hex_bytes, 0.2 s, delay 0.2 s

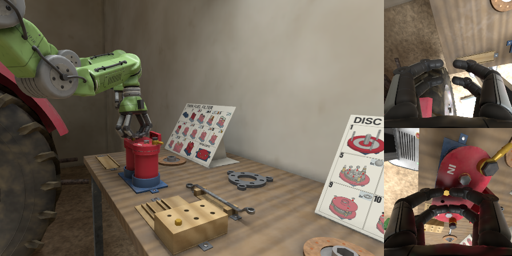R -193 155 792, 10 99 -9, 64 0 77, 8, tips 19 -14 130, 18 10 130, -18 7 130, -18 -6 130. L -367 77 1183, 0 100 -1, 33 0 -94, 15, tips 19 15 131, 18 -16 131, -18 -15 131, -18 16 131. Base. Camera 1109, 0 14 99, 100 -2 0

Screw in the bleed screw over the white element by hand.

7FC7FE800800800800E098007E680380081380180080D8018007F3801800800800800800800E14800800800800800800800800800800800800800800800
